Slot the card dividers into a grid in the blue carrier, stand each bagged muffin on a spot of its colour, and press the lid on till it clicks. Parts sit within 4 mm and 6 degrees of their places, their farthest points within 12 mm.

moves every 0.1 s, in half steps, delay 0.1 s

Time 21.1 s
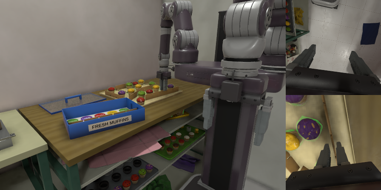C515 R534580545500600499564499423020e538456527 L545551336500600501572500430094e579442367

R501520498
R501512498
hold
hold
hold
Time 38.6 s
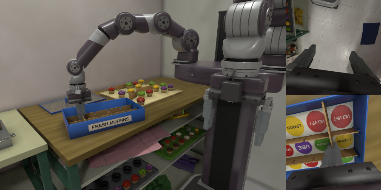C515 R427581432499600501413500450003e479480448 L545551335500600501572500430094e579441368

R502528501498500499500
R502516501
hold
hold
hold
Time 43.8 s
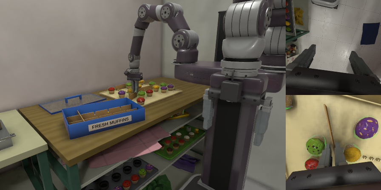C515 R485580536500600500407500537013e507460514 L545551335500600501572500430094e579442367

R503524499
R503514499
hold
hold
R503498499500500500487
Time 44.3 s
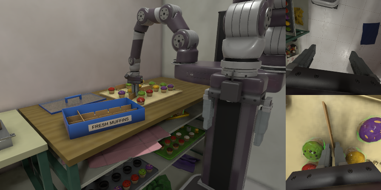C515 R485584536500600500407500537013e505464516 L545551335500600501572500430094e579442367

hold
hold
hold
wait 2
R500476500
R500452500
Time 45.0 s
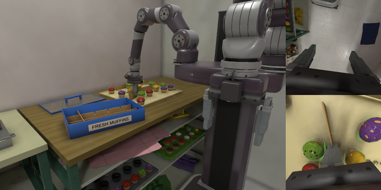C515 R485584536500600500407500537002e505464516 L545551335500600501572500430094e579442367

R503428499
R501416494500498500500
R495424462500492500500
R489442425498482499500
R484468392498474499500
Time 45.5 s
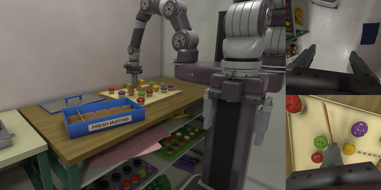C515 R484566531500600501406499534002e510450509 L545551335500600500572500430094e579442367

R479488370498470499500
R478496360499468502500
R480498356497466501500
R480498359497466501500
R480500359497466501500
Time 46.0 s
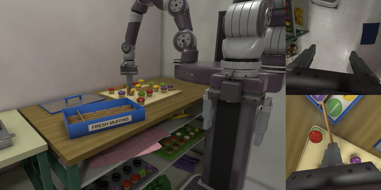C515 R478563497500600502400500506002e507444489 L545551335500600500572500430094e579442368

R482500367497470501500
R483502375497472501500
R486504393497474501500
R489508414497478501500
R492512436497484501500
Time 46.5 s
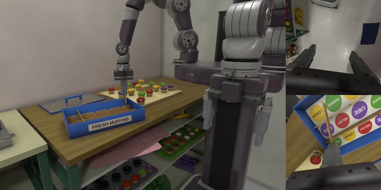C515 R473564465499600502402500481002e503444468 L545551335500600501572500430094e579442368

R497514456498490499500
R497508477
hold
hold
hold
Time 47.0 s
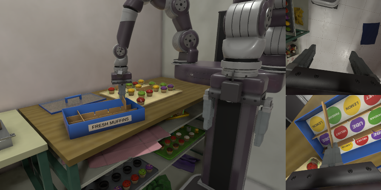C515 R471566457500600501403500475002e501446462 L545551335500600501572500430094e579441368

R503506499
R503514499499498502500
R503516499
R502516501500494500500
R502512501500484500500
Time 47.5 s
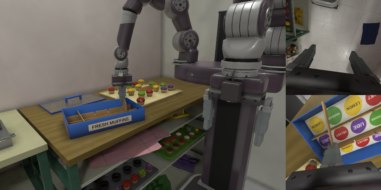C515 R471569457499600500404499474002e500448462 L545551335500600501572500430094e579442368

R502510501500472500500
R503508499500466500500
R503506499500470500500
R502502501500482500500
hold
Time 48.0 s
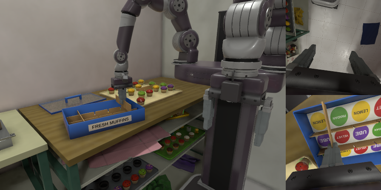C515 R471572457500600500413500451002e498451462 L545551335500600501572500430094e579441368

hold
hold
R503508499
R503518499
R502522501
R503520502
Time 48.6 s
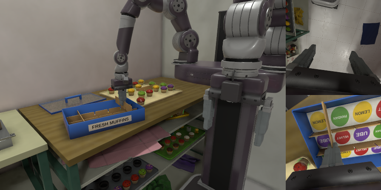C515 R471574457500600501413500451002e496452461 L545551335500600501572500430094e579441368

R502524501
R502530501
R502530501
R502528501
R502522501
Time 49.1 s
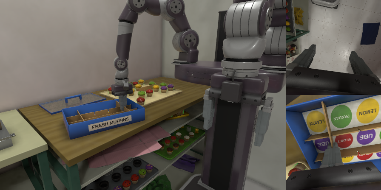C515 R471581457500600500413500451002e493458461 L545551335500600501572500430094e579441368

R502516501
R502508501
hold
hold
R500500500
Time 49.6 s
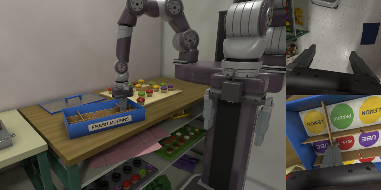C515 R471584457500600500413500451002e491461461 L545551335500600501572500430094e579442367

hold
hold
hold
R502498501
hold
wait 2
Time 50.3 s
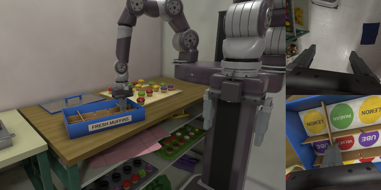C515 R471584457500600500413500451002e491461461 L545551335500600501572500430094e579442368

R502498501500500500540
R503498499500500500540
R503498499500500500540
R502498501500500500517
hold
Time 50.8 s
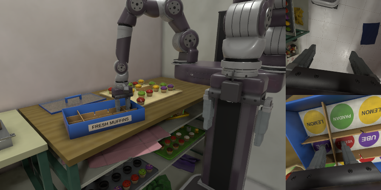C515 R471584457500600500413500451055e491461461 L545551335500600501572500430094e579441368

hold
hold
R503488499
R503470499499498502500
R502446501
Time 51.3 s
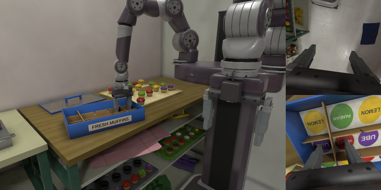C515 R471583457500600500413500451060e492460461 L545551335500600501572500430094e579441368

R503426502500500500500
R511430528501510498500
R520450571501524498500
R529472607501534498500
R533484623500538500500
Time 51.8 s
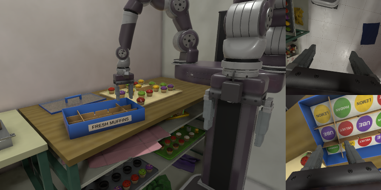C515 R474568467499600500408500460060e500447467 L545551335500600501572500430094e579441368

R536490630500542500500
R539490632501544498500
R538490633501542498500
R537490631503542499500
R536490632503542499500
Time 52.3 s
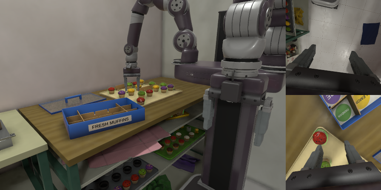C515 R483565500499600499400499496060e507444488 L545551335500600501572500430094e579442367

R536490632503542499500
R537490631503542499500
R538490633503544499500
R538490633501542498500
R538492633501542498500
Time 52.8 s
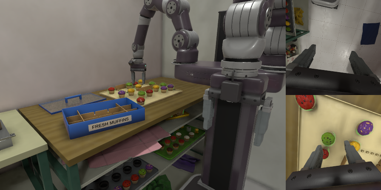C515 R492563535499600499406499534060e515446508 L545551335500600501572500430094e579442367

R538492626504540498500
R535492620504538498500
R529492602503534499500
R525494586502530501500
R520494566503522499500
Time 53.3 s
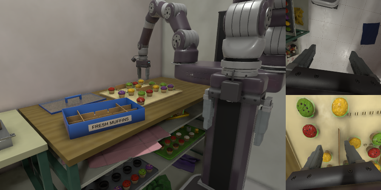C515 R500561565499600499422500563060e522452523 L545551336500600501572500430094e579442367

R515496552501516498500
R510496530501510498500
R504498512
hold
hold
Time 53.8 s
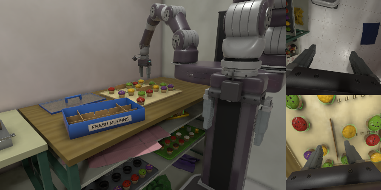C515 R502561574500600500429501571060e524456529 L545551336500600500572500430094e579442367

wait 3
R501498498
hold
hold
R503502499500500500460
R509514505
R516532512
R524548519
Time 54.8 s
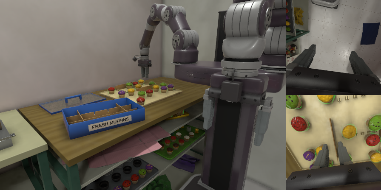C515 R503562574500600500429500571020e524457529 L545551335500600501572500430094e579442367

R525560520
R520562517
R514558511502502501500
R509546505
R504534500502500501500
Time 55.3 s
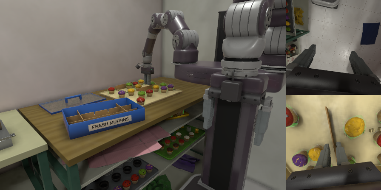C515 R508577579500600499430501571020e525469536 L545551336500600501572500430094e579442367

R501526498
R501522498
R501512498
hold
hold
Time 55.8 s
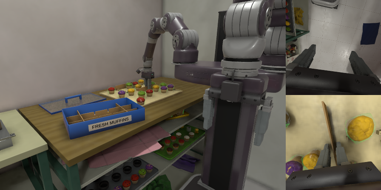C515 R508584579500600500430500571020e524474538 L545551336500600500572500430094e579442367

hold
R503498499500500500480
hold
hold
hold
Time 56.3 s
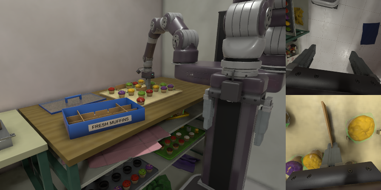C515 R508584579500600500430500571002e524474538 L545551335500600500572500430094e579442367

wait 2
R500476500
R500452500
R500426500
R500414493
R487422464500492500500
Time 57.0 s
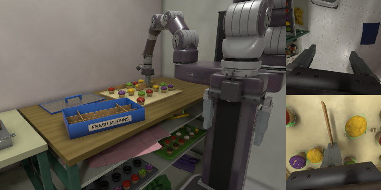C515 R508576579500600501430500571002e525467536 L545551336500600500572500430094e579442367

R472444427498482499500
R459470395498476499500
R454488376497472501500
R450498367497470501500
R450500367497468501500
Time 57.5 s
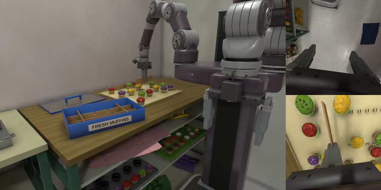C515 R500563559500600501419500559002e521452522 L545551335500600500572500430094e579442367

R450498364499468502500
R451498365499470502500
R450498367497470501500
R450498367497468501500
R450500367497468501500
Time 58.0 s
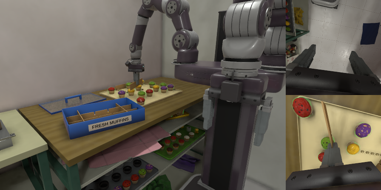C515 R486564525500600501406500535002e512445503 L545551335500600500572500430094e579442367

R450500364497468501500
R450498367497470501500
R450498367497470501500
R450498364497470501500
R451498365497468501500
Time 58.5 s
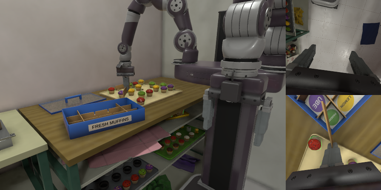C515 R473564490500600501400500507002e503445482 L545551335500600500572500430094e579442367

R453500370496470502500
R456502380496472502500
R462504397497476501500
R471508417497480501500
R479512438499486502500
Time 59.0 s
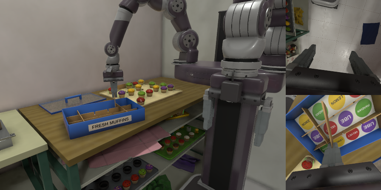C515 R460564458500600501402500482002e497448463 L545551335500600500572500430094e579441368

R486514458499490502500
R492508479
hold
R503498499
hold
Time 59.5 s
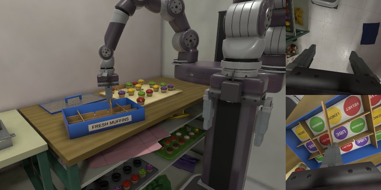C515 R456567449499600500403499474002e494452458 L545551335500600501572500430094e579441368

hold
hold
R502506501
R502512501
R503516502
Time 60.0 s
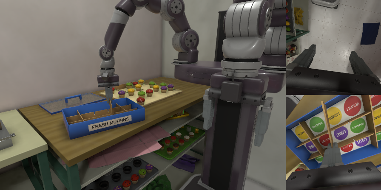C515 R457568449499600500403500474002e494452457 L545551335500600501572500430094e579441368

R502514501500496500500
R502512501500482500500
R502510501500470500500
R503508502500468500500
R503504499500470500500
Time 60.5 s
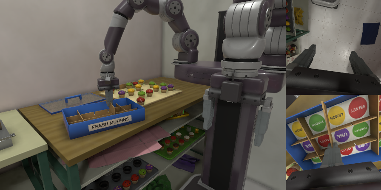C515 R457572449500600500408500460002e492455457 L545551335500600501572500430094e579441368

R503502499500480500500
hold
R502498501
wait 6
R503506502
R503516502
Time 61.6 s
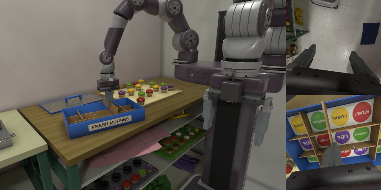C515 R457572449500600500413500450002e492456457 L545551335500600501572500430094e579441368

R502522501
R502522501
R503524499
R504528500
R503530502
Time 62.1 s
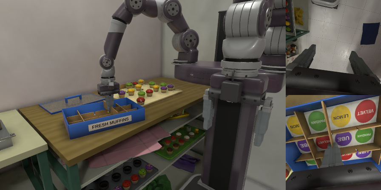C515 R457578449500600500413500450002e489460457 L545551335500600501572500430094e579441368

R503528502
R503524502
R502518501
hold
hold
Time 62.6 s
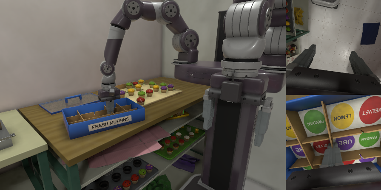C515 R457584449500600500413500450002e487465456 L545551335500600501572500430094e579441368

hold
R500500500
hold
hold
hold
